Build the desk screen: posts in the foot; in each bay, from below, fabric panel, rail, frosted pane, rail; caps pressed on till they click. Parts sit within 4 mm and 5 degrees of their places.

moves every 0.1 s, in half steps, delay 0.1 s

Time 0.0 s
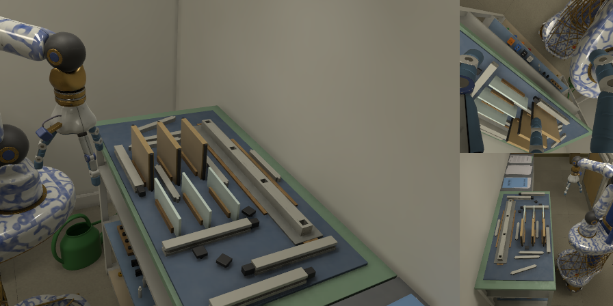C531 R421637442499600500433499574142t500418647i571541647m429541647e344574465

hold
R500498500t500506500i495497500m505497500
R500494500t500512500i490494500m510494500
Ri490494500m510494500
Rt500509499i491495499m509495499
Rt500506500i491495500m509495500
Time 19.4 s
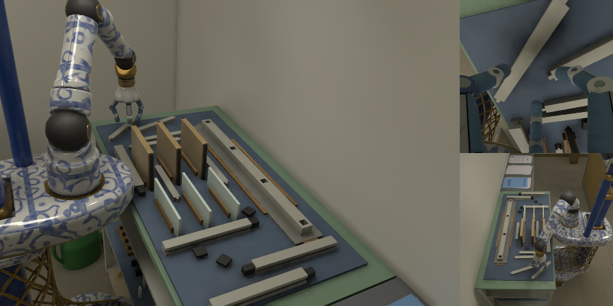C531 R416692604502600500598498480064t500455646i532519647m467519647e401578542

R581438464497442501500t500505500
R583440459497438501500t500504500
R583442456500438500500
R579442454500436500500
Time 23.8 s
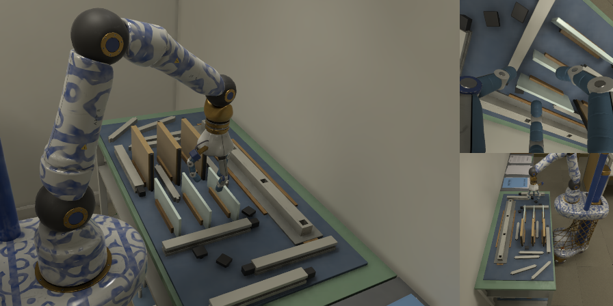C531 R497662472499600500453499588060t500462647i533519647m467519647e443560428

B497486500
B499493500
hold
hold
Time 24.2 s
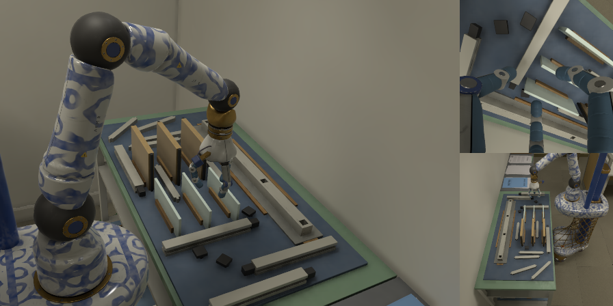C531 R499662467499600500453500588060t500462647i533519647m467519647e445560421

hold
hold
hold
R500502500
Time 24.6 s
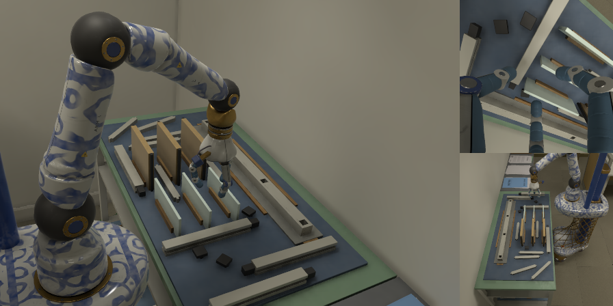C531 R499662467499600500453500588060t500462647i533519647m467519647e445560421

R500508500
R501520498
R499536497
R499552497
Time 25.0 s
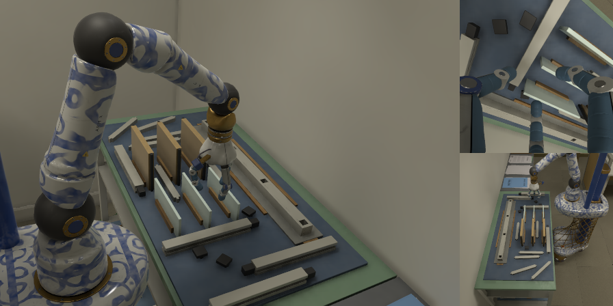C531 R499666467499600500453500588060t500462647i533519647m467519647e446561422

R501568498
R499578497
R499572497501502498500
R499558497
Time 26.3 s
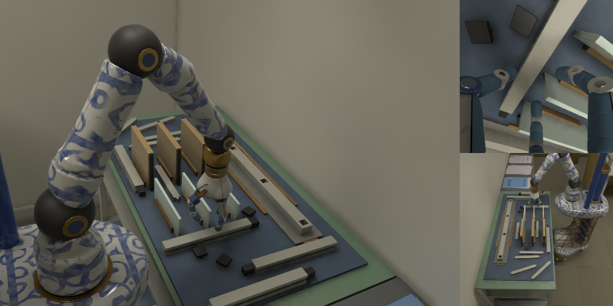C531 R498690466499600500454500589060t500462647i533519647m467519647e458567431

R500536500
R500540500
R500538500t500503500i497498500m503498500
R500528500t500505500i495497500m504497500
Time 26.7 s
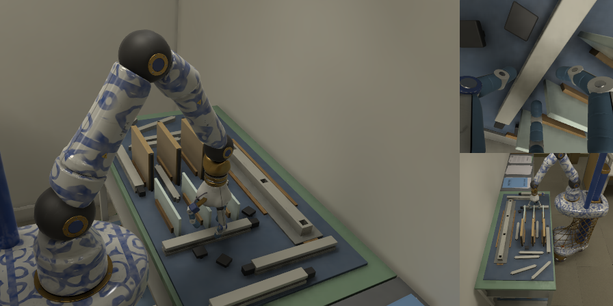C531 R498698467499600500454500589060t500462647i533519647m467519647e462570434

R500518500t500505500m504497500
Rt500505500i495497500m504497500
Rt500505500i495497500m505498500
Rt500505500i495497500m505498500
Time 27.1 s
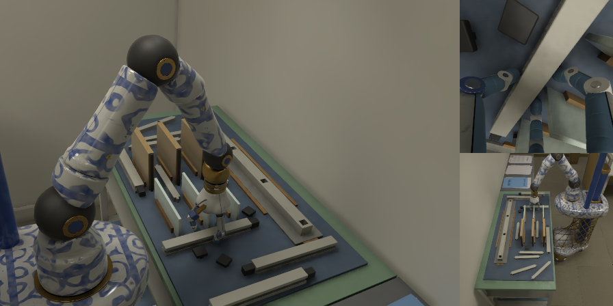C531 R498702467499600500454500589051t500466647i528517647m471516647e464572436

Rt500499500i495497500m505498500
R500500500t500499500i495497500m504497500
Ri495497500m504497500
Ri495497500m504497500
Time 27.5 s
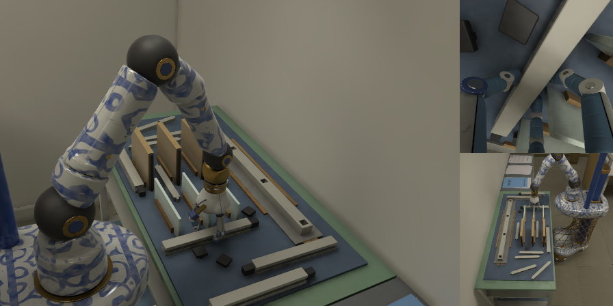C531 R499702466499600500454500589041t500469647i523513647m476514647e464572436

Ri495497500m505498500
Ri495497500m505498500
Ri495497500m505497500
Ri494496500m505497500
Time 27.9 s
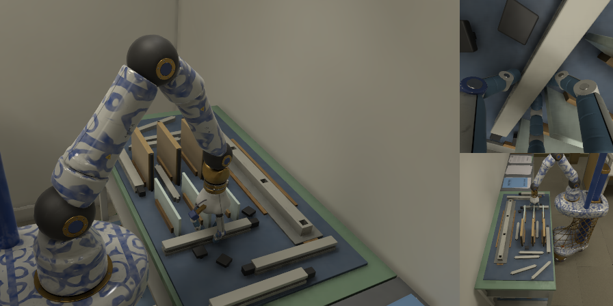C531 R498702467499600500454500589033t500468647i517510647m481511647e464572436

Ri494496499m505497500
Ri493495499m505496500
Ri493495498m506496499
Ri494495499m506496499
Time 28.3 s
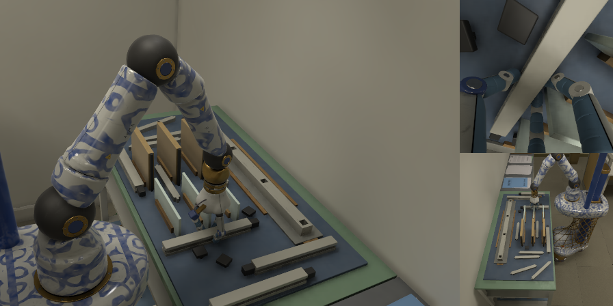C531 R498702467499600500454500589028t500467647i513509648m485509647e464572436

Ri493495499m506496499
Ri494495499m506496499
Ri494495498m506495499
Rm506495499
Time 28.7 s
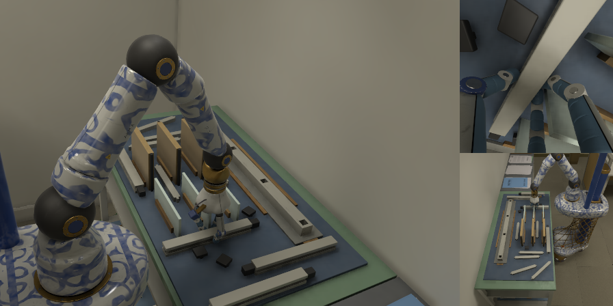C531 R498702467499600500454500589022t500466647i509507649m490507648e464572436

Rt500514495i483488488m515490489
Rt500527489i470481474m528482475
Rt500536482i463477460m536478461
Ri464477462m534479464
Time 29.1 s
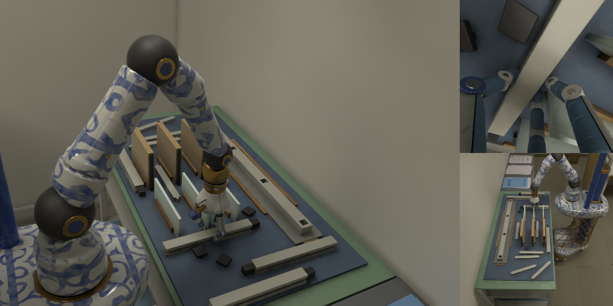C531 R499702467499600500454500589016t500467647i505505647m494505647e464572436

hold
Rt500533484
hold
R500498500
R500488500
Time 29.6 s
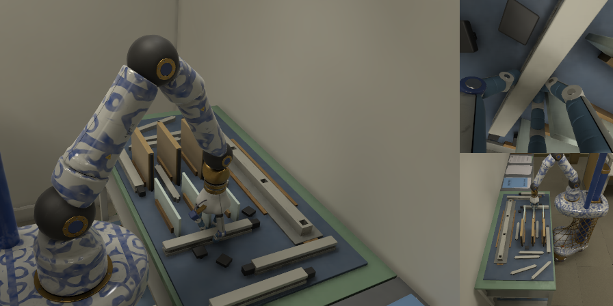C531 R499702466499600500454500589015t500469646i504506647m495506646e464572436

R500476500
R500456500
R500438500
R500424500501504498500
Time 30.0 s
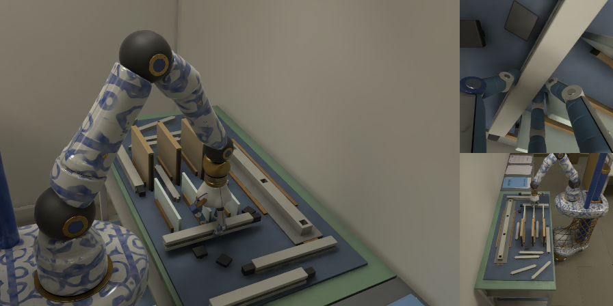C531 R499695467499600500454500589015t500469646i504506647m495506646e461570434

R502418501504512497500
R504424502507522495500
R505436503512530490500
R507450504516540488500
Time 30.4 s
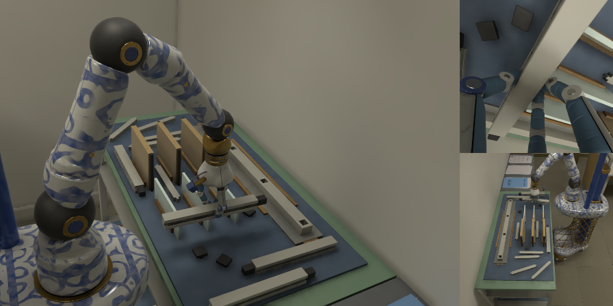C531 R499678467504600504465497594015t500469646i504506647m495506646e451563426

R510464503519548485500
R514474503524554485500
R514480503524556488500
R517482502526554489500
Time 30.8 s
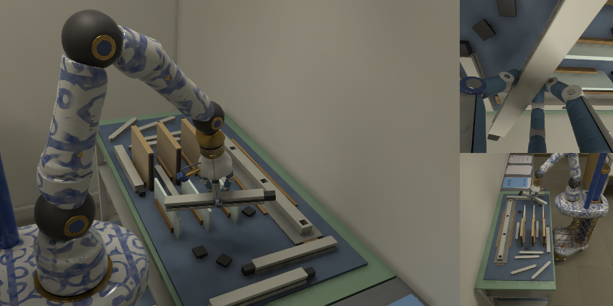C531 R502671468518597516502483599015t500469646i504506647m495506646e442559419

R519484503529552488500
R521486502533552488500
R524486502534550491500
R527486501536550492500
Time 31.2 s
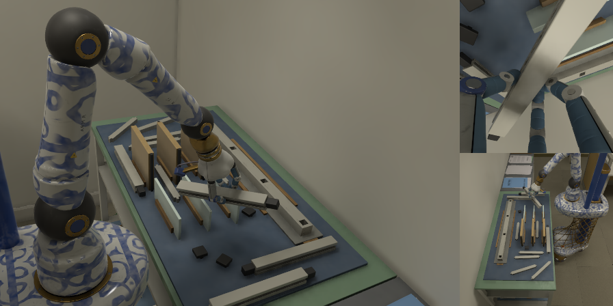C531 R507668469535590527537460584015t500469646i504506647m495506646e437558415

R530486503538550493500
R535486503540546494500
R537486504542544493500
R541486504544544494500
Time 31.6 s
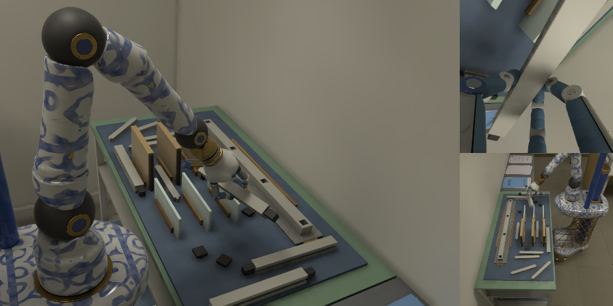C531 R515665470551578536560437550015t500469646i504506647m495506646e436558414

R544488503545544497500e516504520
R546488502548540499500e521506525
R548488503549538497500e529510527
R553488503551536498500
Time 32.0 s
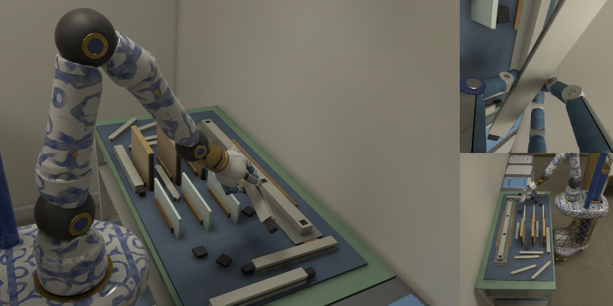C531 R526662471566562542568426503015t500469646i504506647m495506646e440559418

R554488504551534498500
R556488505554532497500
R559488504556530498500
R562488504557526499500
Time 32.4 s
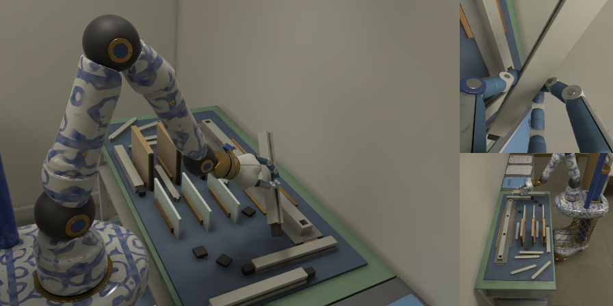C531 R538658473578544545562434457015t500469646i504506647m495506646e449562424

R563488502558524497500
R562488504558522497500
R560490503560520498500
R558492502558516497500
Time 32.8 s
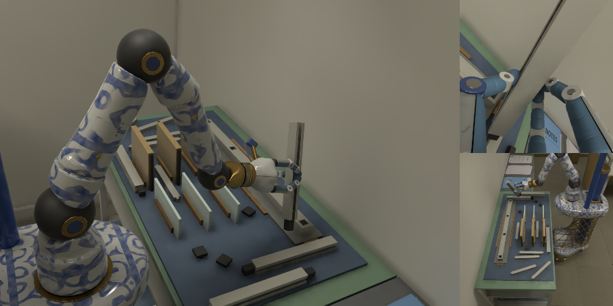C531 R552655474587523545550461423015t500469646i504506647m495506646e461568430

R554494502555512495500
R543498500545508497500m534478464
R532502499533506497500
R519504499522504498500
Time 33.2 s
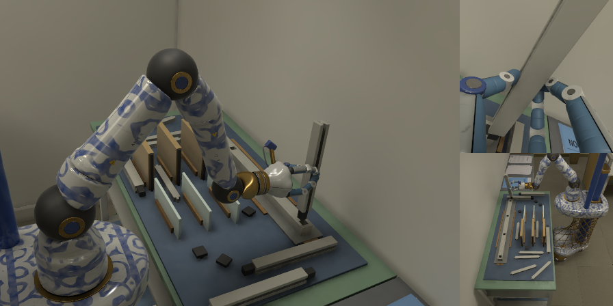C531 R563654474591504542542493410015t500469646i504506647m495506646e474577433

R510504498513500498500
R504502500505500498500
hold
hold
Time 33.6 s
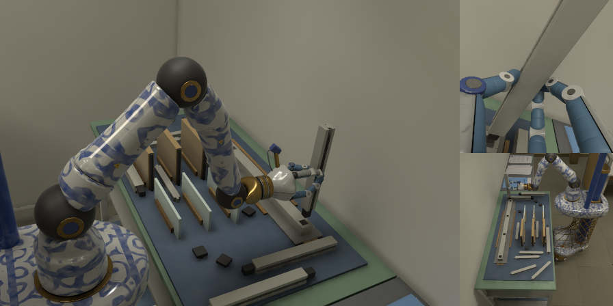C531 R566655474591500541541500409015t500469646i504506647m495506646e478580434

hold
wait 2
R500500500
R498504499
R498506499
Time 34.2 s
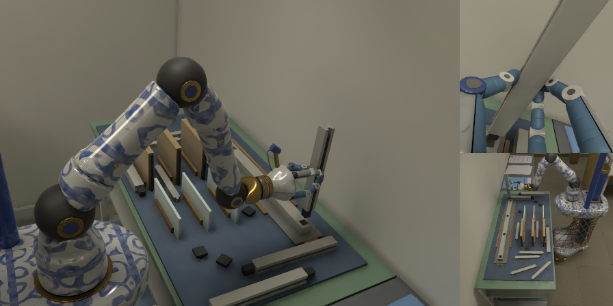C531 R565655474591500541541500409015t500469646i504506647m495506646e478580434

R500508500
R500508500
R498508499498500499500
R498508499
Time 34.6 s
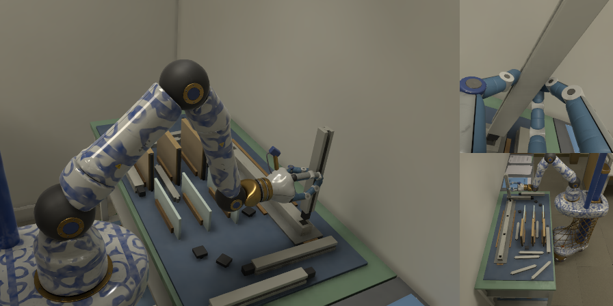C531 R565657474591500541541500409015t500469646i504506647m495506646e479582434

R500508500
R500508500
R498508499
R498508499
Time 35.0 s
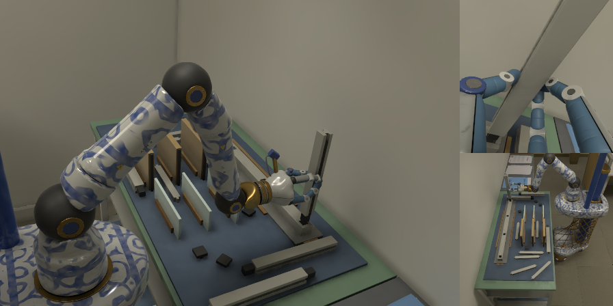C531 R565659474591500541541499409015t500469646i504506647m495506646e481583435

R500508500
R500508500
R500508500
R500510500
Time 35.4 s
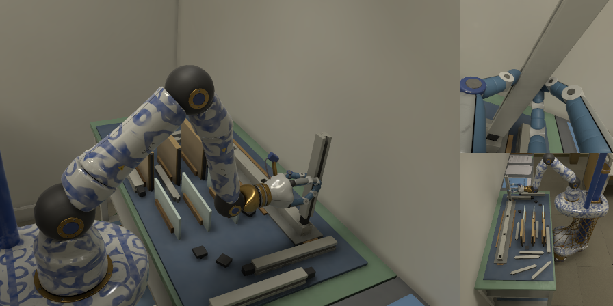C531 R565661474591500541541499409015t500469646i504506647m495506646e482585436

R500510500
R500508500
R500508500
R498508499
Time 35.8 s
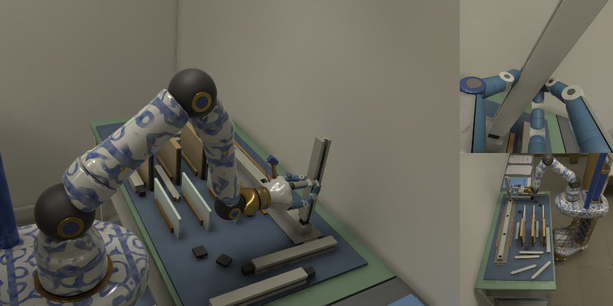C531 R565663474591500541541499409015t500469646i504506647m495506646e483587436

R499508497
R501510498
R500510500
R499508502
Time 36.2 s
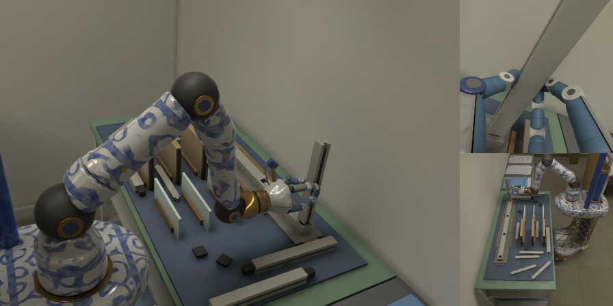C531 R565666474591500541541499409015t500469646i504506647m494506646e485588437

R500508500
R500508500
R500508500
R498506499
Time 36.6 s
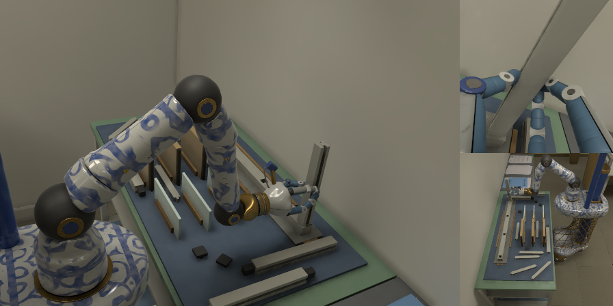C531 R565668474591500541541499409015t500469646i504506647m495506646e486590438

hold
R500504500
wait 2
R500506500t500517494i479486484m520487485
R500508500t500501500i499500500m501500500
Rt500499500i501500500m499500500
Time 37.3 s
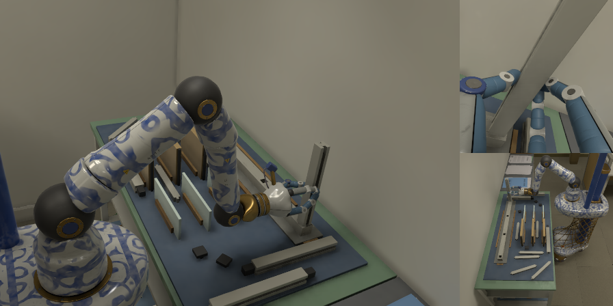C531 R565668474591499541541499409015t500469646i504506647m495506646e487591438

R500508500t500499500i501501500m499501500
Rt500499500i500500499m498500499
Rt500498500i501500499m498500499
Rt500491500i510504499m488505499
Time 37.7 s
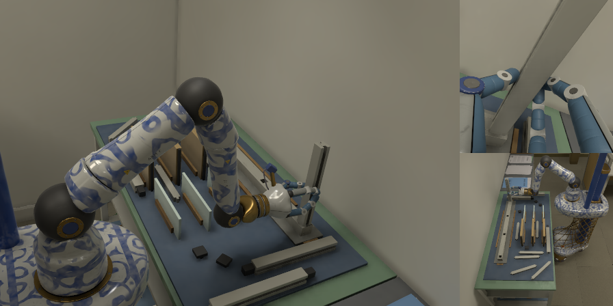C531 R565669474591500541541499409021t500466646i507508648m493508647e487591438

Rt500483500i522510498m475511499
Rt500480500i529514499m470514499
R498498499t500486500m478511500
R491490495t500495500i513507500m489506500
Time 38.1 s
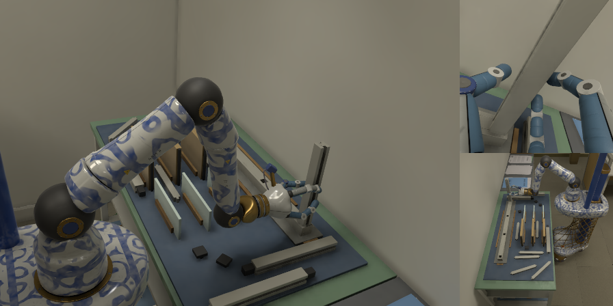C531 R565669474591500541541499409056t500451646i524515646m473516646e487591438

R484478491501500498500t500504500i501500500m501499500e484482500
R476466489t500511500
R471454487t500512500
R471434487t500512500
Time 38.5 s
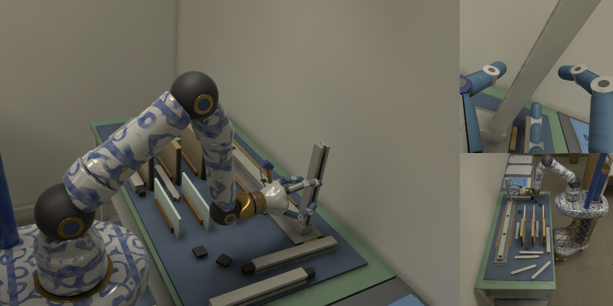C531 R562665472591499541541499409071t500450646i535520646m465520646e483587437

R474418489t500507499i489493497m511494498
R483402493t500501500i499499500m501500500
R493394496t500502500i498499500m502499500
R499390497i505503502m495503502
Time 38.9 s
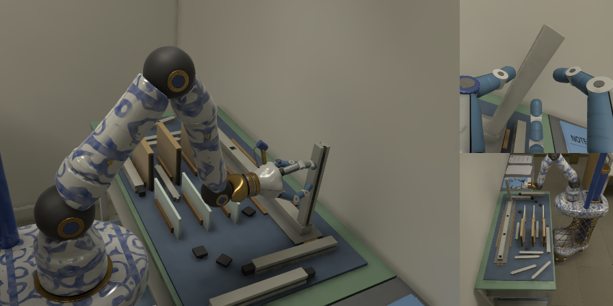C531 R556647470591499541541499409054t500461646i528516645m472516645e470573430

R503394499498500504500i503502501m497502501
R509408500493500512500
R514424496490500519500
R518448492484500530500
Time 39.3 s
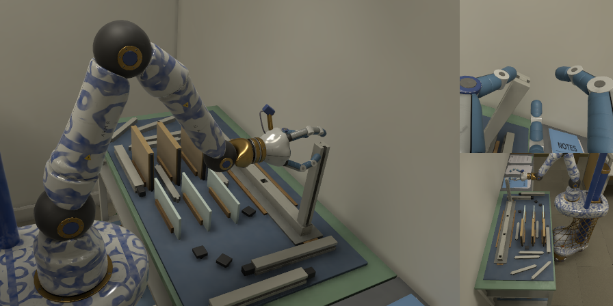C531 R557625470591504541541499409059t500462646i532519647m467519647e452562420

R522470489478500541500
R521488486474500549500
R519502481468500555500
R516510475469500558500
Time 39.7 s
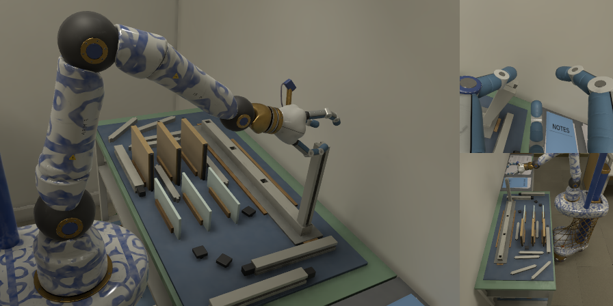C531 R561618468587530539542497409060t500462646i533519647m467519647e442559414

R509514471471502559500
R502520467471502559500
R494530465473502558500
R489548465476502557500
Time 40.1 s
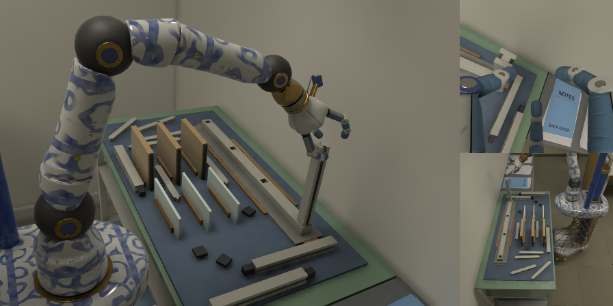C531 R563622461561575525544494410060t500462646i533519647m467519647e450561416

R486564463476502557500
R483582464478502554500
R481596467481502549500
R482604474485500540500
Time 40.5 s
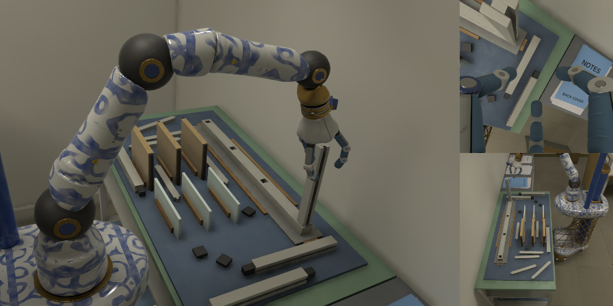C531 R559636452525597509544497410060t500462646i533519647m467519647e466568421

R487608482491500529500
R490612488494502520500e546536504
R495610493497500510500
R497608496498500504500
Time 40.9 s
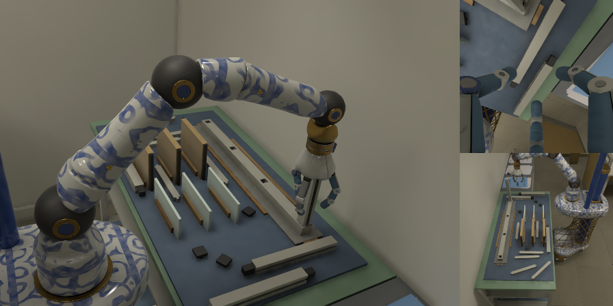C531 R555659447501600501544500410060t500462646i533519647m467519647e479577424

R498604499
R500590500
R500570500
R498548499
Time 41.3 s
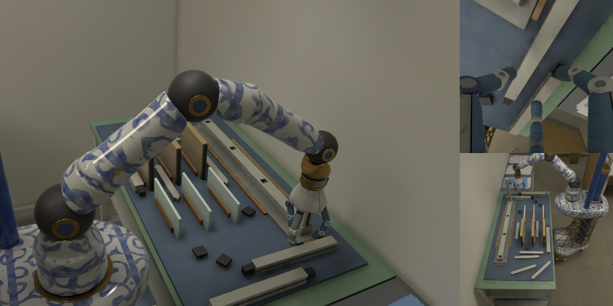C531 R555682447499600500544500410060t500462646i533519647m467519647e485584426

R498530499
R500512500
hold
hold
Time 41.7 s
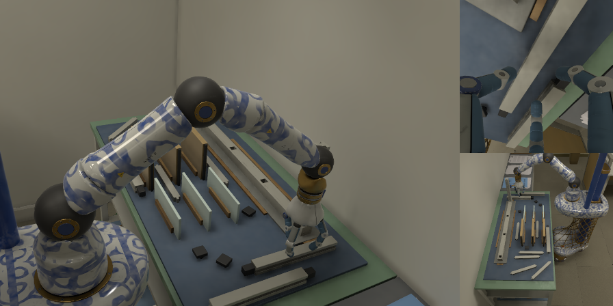C531 R555690447499600500544500410060t500462646i533519647m467519647e487587427

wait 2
R500506500
R499514502
R499526502
R500536500
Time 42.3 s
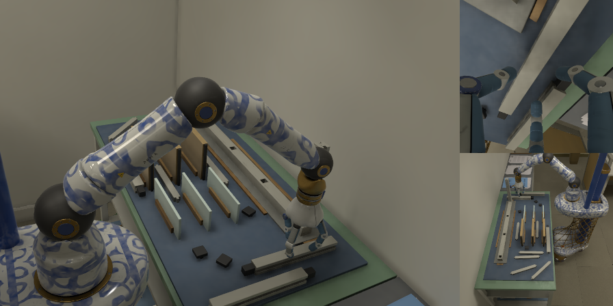C531 R555691447499600500544500410060t500462646i533519647m467519647e488587427

R500540500
R498538499t500502501i497498500m502498500
R498530499t500504501i495497500m504497500
R500518500t500504500m504497500
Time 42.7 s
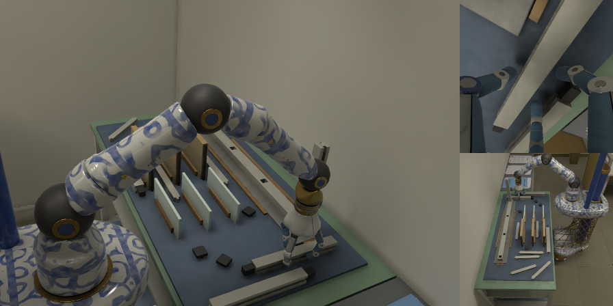C531 R555700447499600500544500410059t500462646i532519647m467519647e491591428

R500508500t500506500i495497500m504498500
Rt500506500i495497500m504498500
Rt500505500m504498500
Rt500501500i495497500m504498500
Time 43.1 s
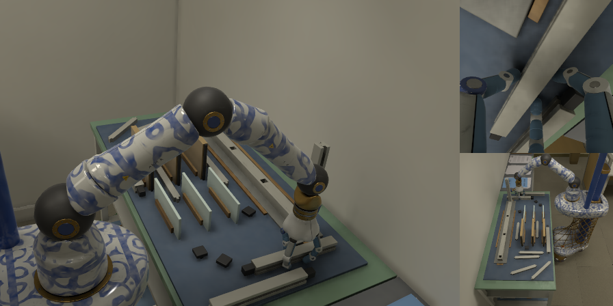C531 R554702447499600500544500410047t500468647i526515647m472516647e491592428

Ri495497500m504498500
Rm504498500
Ri495497500m504498500
Ri495497500m504497500
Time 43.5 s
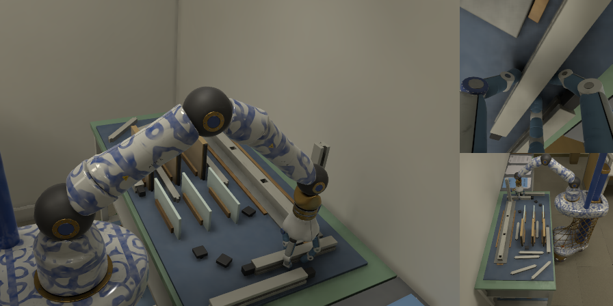C531 R554702447499600500544500410039t500469647i521512647m476514647e491592428

Ri495497500m504497500
Ri495497500m504497500
Ri495497500m505498500
Ri494496499m505498500
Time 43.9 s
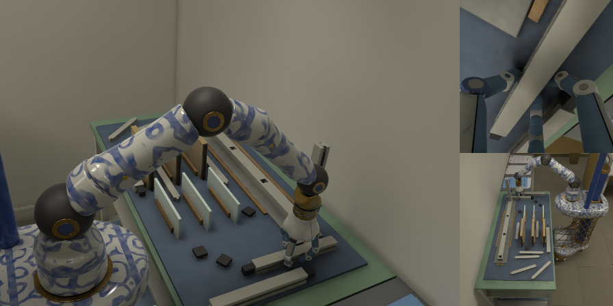C531 R555702447500600500544500410033t500469647i517510647m481511647e491592428

Ri494496499m505497500
Ri494495499m505497500
Ri494495499m505496499
Ri494495498m506496499
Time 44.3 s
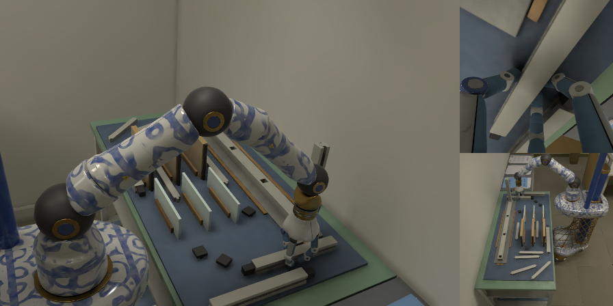C531 R555702447500600500544500410028t500468647i513509648m485509647e491592428

Ri493495498m506496499
Ri493494498m506496499
Rm506495499
Ri494494498m506495499
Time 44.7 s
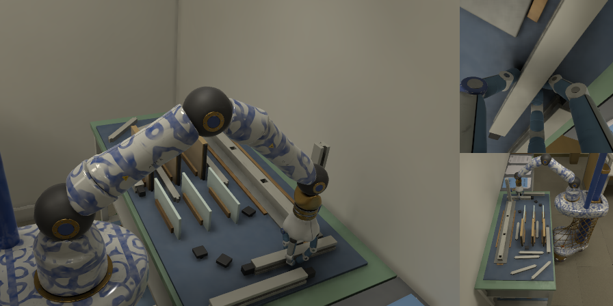C531 R555702447500600500544500410023t500467647i509508648m489508648e491592428

Rm506495499
Rt500509497i490492494m509493494
Rt500522492i476484481m523485481
Rt500534484i465478465m534479466
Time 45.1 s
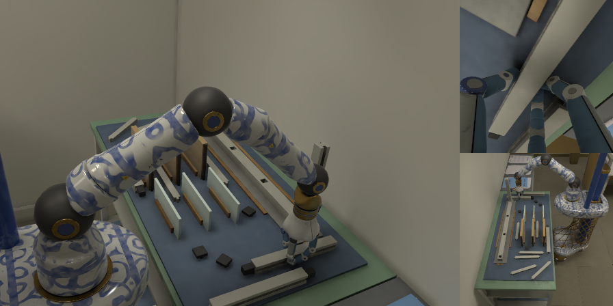C531 R555702447500600500544500410019t500467648i507506648m492506648e491592428

Rt500536481i464477461m535478463
Rt500535482i465477462
R500498500
R500490500
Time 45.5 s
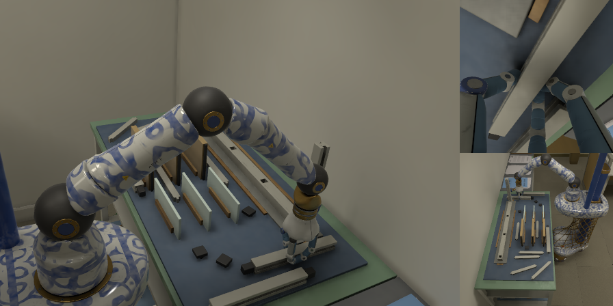C531 R554702447500600500544500410015t500470646i505507647m495507646e491592428

R500476500
R500456500
R501438498
R501420498
